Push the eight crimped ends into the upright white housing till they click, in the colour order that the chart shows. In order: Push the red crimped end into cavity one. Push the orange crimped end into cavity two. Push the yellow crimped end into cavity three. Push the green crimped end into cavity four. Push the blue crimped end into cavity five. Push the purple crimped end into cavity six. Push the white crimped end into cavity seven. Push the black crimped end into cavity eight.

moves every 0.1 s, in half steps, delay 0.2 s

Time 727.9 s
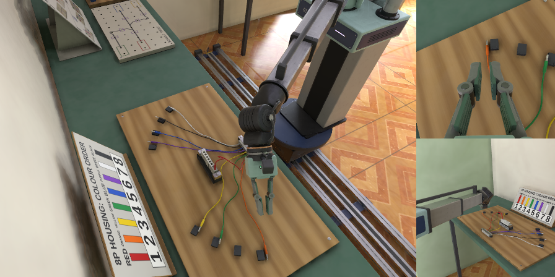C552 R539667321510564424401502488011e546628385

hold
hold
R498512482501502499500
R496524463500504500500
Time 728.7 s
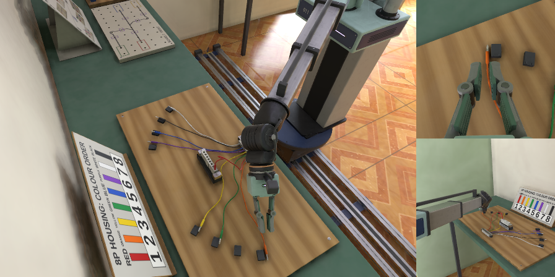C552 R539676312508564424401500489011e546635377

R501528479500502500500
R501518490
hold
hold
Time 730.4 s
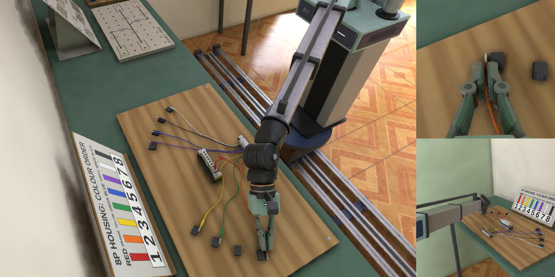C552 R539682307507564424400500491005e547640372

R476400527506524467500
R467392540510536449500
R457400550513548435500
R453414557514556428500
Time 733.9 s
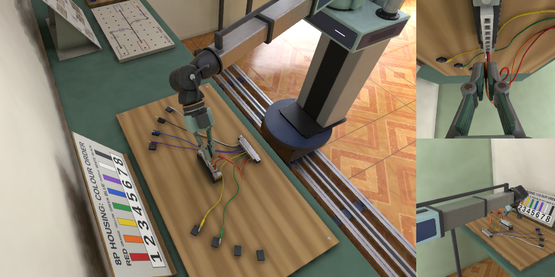C552 R503665364531577444588500548005e503619414

R501514501
R500516500
R500516500
R500518500
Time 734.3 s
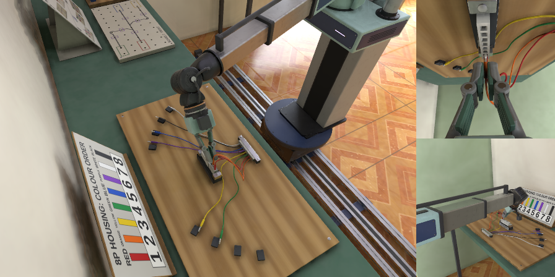C552 R504667365531576443588500548005e504621414

R500520500
R500518500
R500522500
R500522500
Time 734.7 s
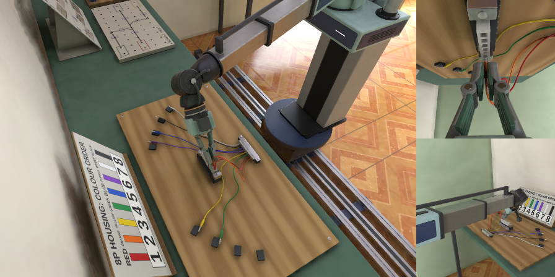C552 R504669365531576443588500547005e504623414

R500520500
R500510500
R500506500
R500500500
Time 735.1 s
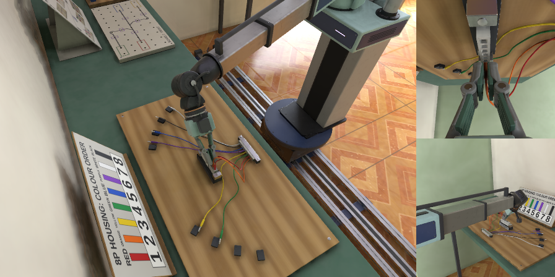C552 R504670365531576442588500547005e504624414

R500496500
hold
hold
hold
hold
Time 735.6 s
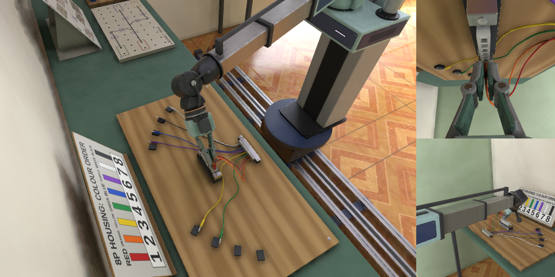C552 R504670365531577444588500548005e504623414

hold
R500496500500500500510
R500496500500500500505
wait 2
R499498501
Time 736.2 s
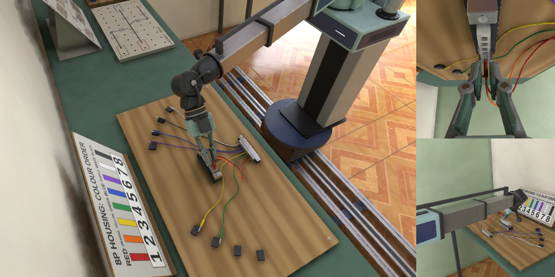C552 R504669365531577444588500548011e504623414

R495484509499500501500
R489464517497496506500
R484432526493488516500
R481412526486478529500
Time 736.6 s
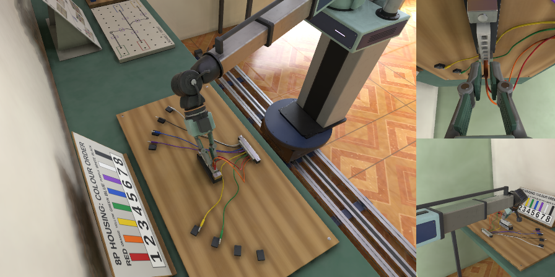C552 R503667366530577443588501548011e504621415

R482406510480466547500
R486418492477456561500
R490436473476448571500
R494454463477444575500
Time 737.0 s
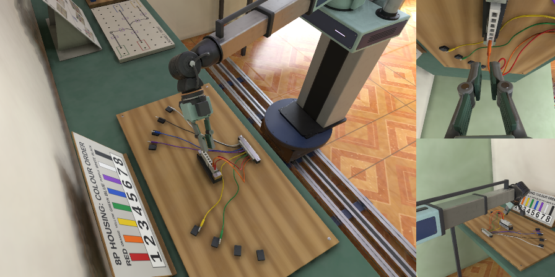C552 R500652368523577440576525561011e505608419

R494468458480442575500
R496480455483442575500
R498490451486440575500
R500498450490440577500
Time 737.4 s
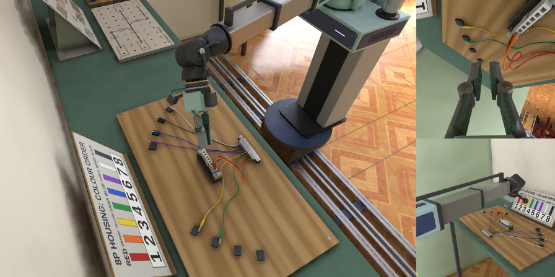C552 R499646362510576436534558574011e511603416

R499504452493442577500
R502510452494442575500
R503516453496442576500
R503522453499440576500
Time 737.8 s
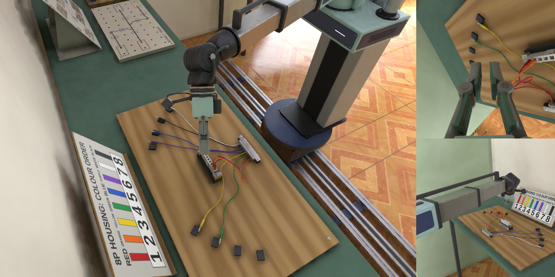C552 R499646353500574433481566573011e516604410

R506530453501440576500
R508536452504440576500
R509548453506440578500
R509562450509440578500
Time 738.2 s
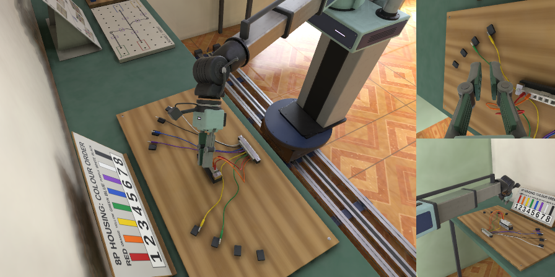C552 R500650346492572431437550559011e521609404

R506578450511444569500
R503586450512452559500
R501578459511468538500
R499560469507482521500
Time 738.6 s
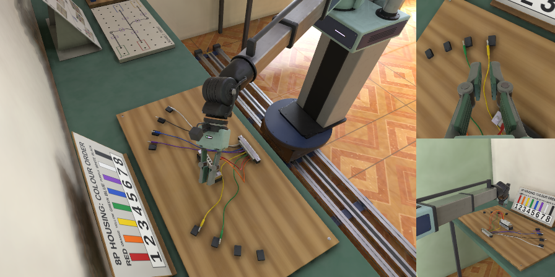C552 R501662337485570430405510531011e525620396

R497534483
R498516493
hold
hold
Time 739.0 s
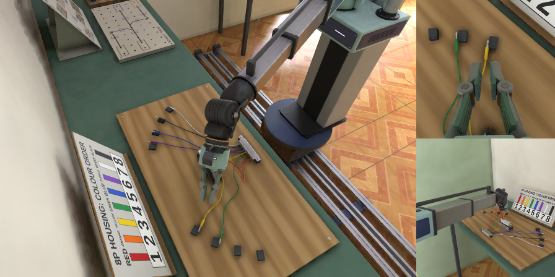C552 R501670333484571431403500523011e525627392

hold
R497510486503498500500
R492522470
R488540455504498499500
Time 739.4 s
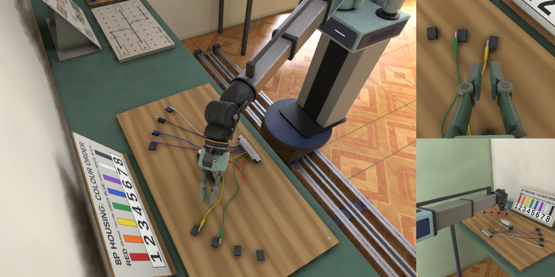C552 R501671332484571432403500523011e525627392

R486548448504498499500
R489546456
R494536469
R497524486
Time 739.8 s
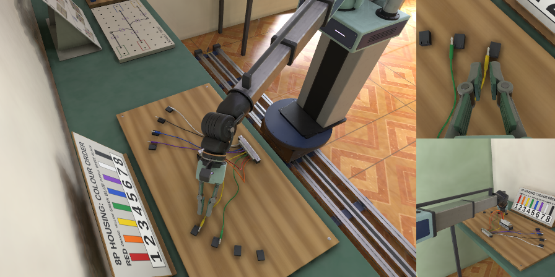C552 R499678324485573433402500522011e522632383

R498516493
hold
hold
R500500500
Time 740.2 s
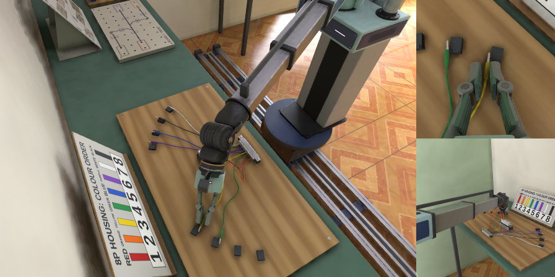C552 R499681323485573433402500522011e522635381

R499498501500500500489
hold
hold
R500500500
hold
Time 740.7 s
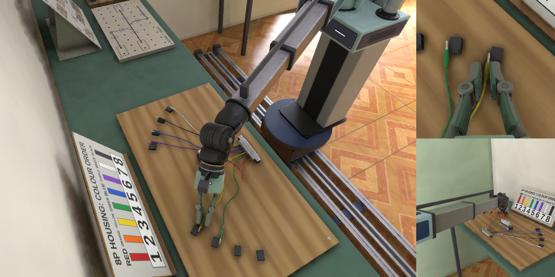C552 R498681323485573433402500522006e521635381

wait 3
R500490500
R501476501499502499500
R500446506497506492500
R497418511498514482500
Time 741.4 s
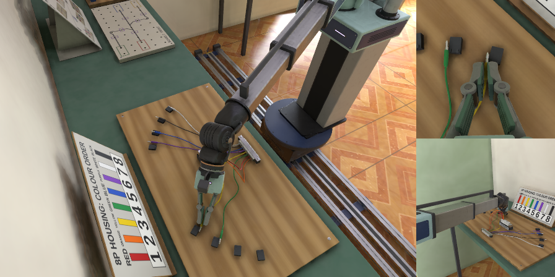C552 R499679323485573433402500522005e522634381

R493396524495528462500
R491390536493542446500
R492400545492554431500
R491416550493560424500
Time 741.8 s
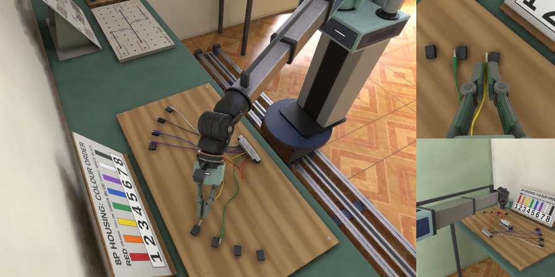C552 R498664326489573433408518535005e519620384

R491434553493562421500
R491448555496562421500
R493460557497560419500
R494466558500560419500
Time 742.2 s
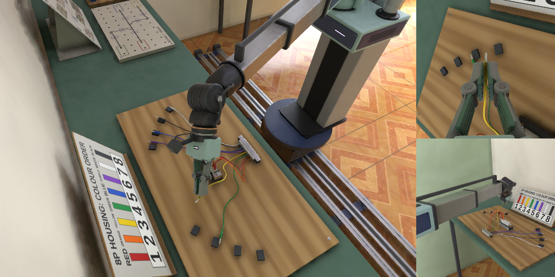C552 R496653334497574433436550558005e513609392

R497472558503560419500
R497476561506560419500
R500482561507558418500
R500488564510558418500
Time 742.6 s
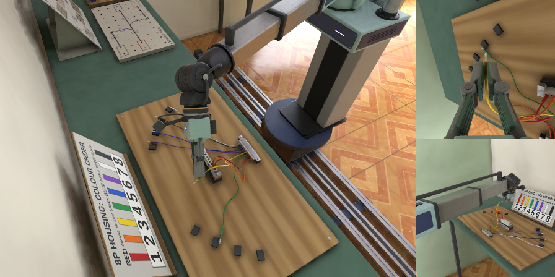C552 R495647345509573433495568573005e507605401

R503494564513556418500
R504500565515556418500
R508512566517554416500
R513526565520554416500
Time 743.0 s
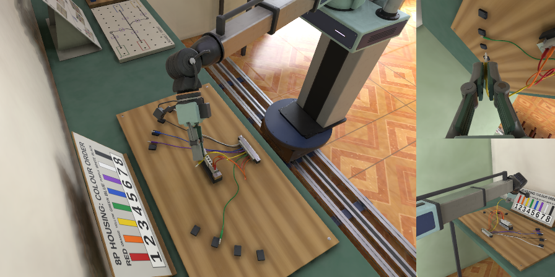C552 R495645354520571433543556571005e501605411

R518552556520548422500
R525574543518542432500
R526588525513530452500
R523586511509518470500
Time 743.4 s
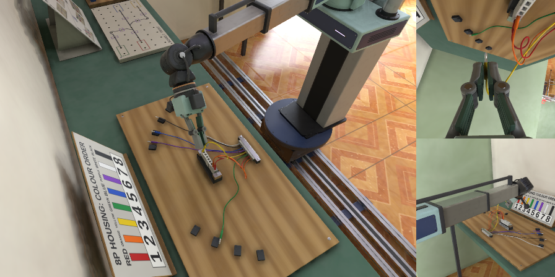C552 R497650365532567433580518556005e498613420

R518566501
R511544497503502494500
hold
hold
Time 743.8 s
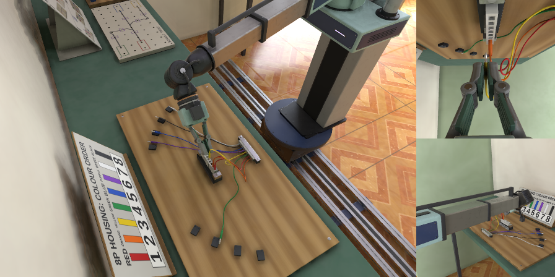C552 R501664367537564433588500548005e499625421

hold
hold
R501502501
R504506501
R506510503
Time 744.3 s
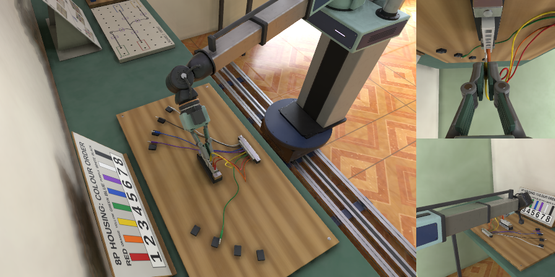C552 R501665366537564433588500548005e499626421

R507512501
R504514501
R503514500
R500516500
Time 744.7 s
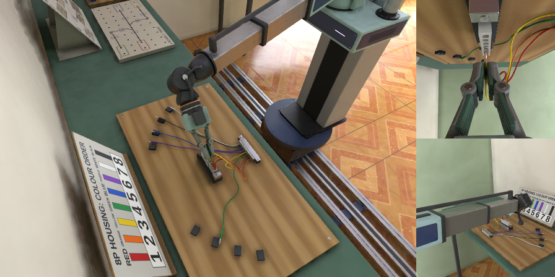C552 R502667367537564433588500548005e500627421

R500514500507500504500
R499510501519500510500
R499510501524500512500
R499510501
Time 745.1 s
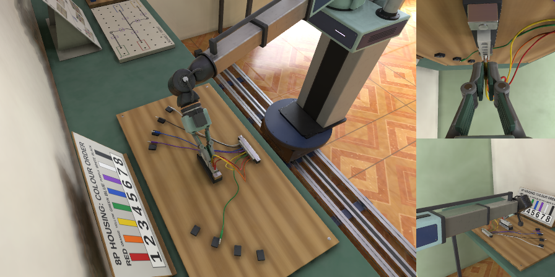C552 R503669367536567435588500548005e501628420

R499516501
R499522501
R499526501
hold
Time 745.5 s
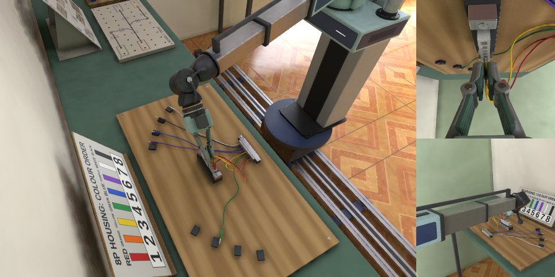C552 R503669367533572439588500548005e502626418

hold
R499510499
R499506499
R499500499
R499498499
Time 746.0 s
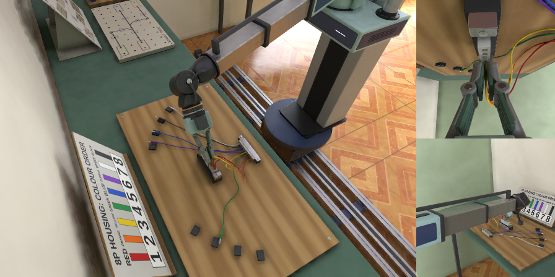C552 R502670367533572439588500548005e502627418

R499496499
hold
hold
hold
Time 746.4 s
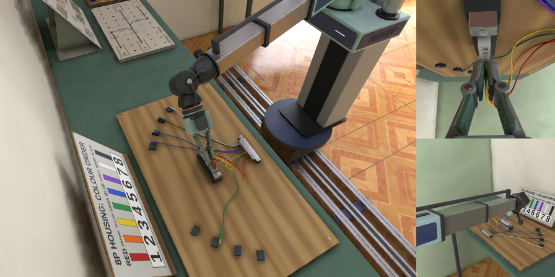C552 R502670367533573440588500548005e502626418

hold
R500500500500500500500
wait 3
R500500500500500500510
R500500500500500500505
hold
hold
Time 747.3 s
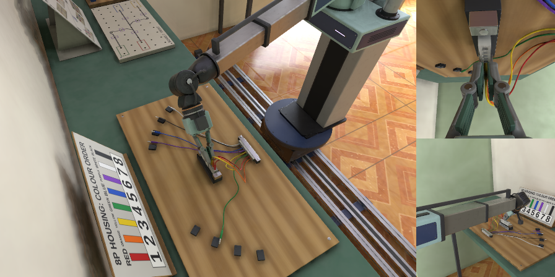C552 R502670367533573440588499548011e502626417

R500496503
R496482510499500501500
R490460519497498506500
R484430526492492517500
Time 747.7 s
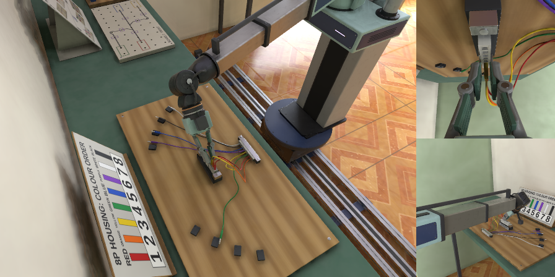C552 R502670367533573440588500548011e502625418

R481408523485482533500
R487406507480468553500
R494416486477458567500
R502436466476452577500
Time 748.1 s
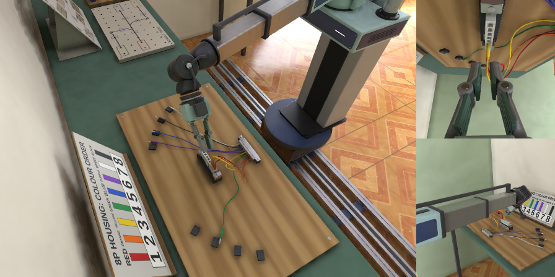C552 R499655370525574437579522557011e503613423

R506452453477448578500
R510468446479446580500
R513478440482446580500
R514488439486446581500
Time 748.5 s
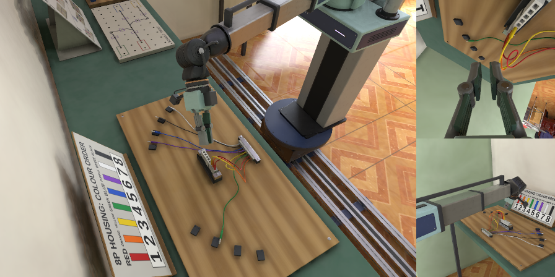C552 R500647363512573433541558570011e511605419

R519494437489446581500
R519502437492446581500
R523508436494446581500
R523516439497446581500
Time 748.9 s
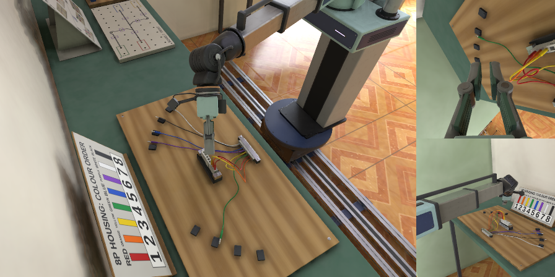C552 R504646352500571429487570570011e519605412

R526522439499446582500
R527530440500446581500
R529538439502446582500
R529550439506444583500
